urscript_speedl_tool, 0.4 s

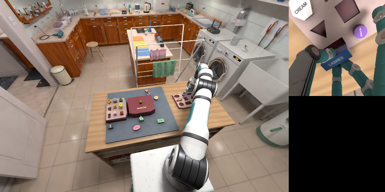R 451 760 741, -4 100 -2, -26 1 97, 14, tips 0 -16 147, 90 -30 145, 8 12 145, -9 12 145, -89 -29 145. Base. Camera 840, 0 76 65, 100 0 0

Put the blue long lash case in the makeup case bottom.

speedl(in_tool([-0.010, -0.005, 0.029, 0.14, -0.07, 0.07]), a=5)
rq_move(255)
set_thumb([0.000, 0.000, 0.000])
set_index([0.000, 0.000, 0.000])
set_middle([0.000, 0.000, 0.000])
set_ring([0.000, 0.000, 0.000])
set_little([0.000, 0.000, 0.000])
set_base([0.000, 0.000, 0.000])
